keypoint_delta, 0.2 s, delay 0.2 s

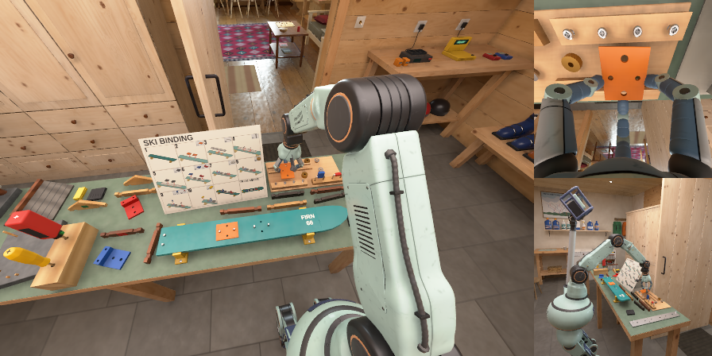R 87 613 559, -2 98 17, -91 -8 40, 49, tips 0 -38 146, 35 21 147, -16 9 145. Base. Head -9 52. Camera 678, 0 78 62, 100 0 0

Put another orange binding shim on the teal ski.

R495491458480501488522502500t500513496i484487495m512493494 B500500500
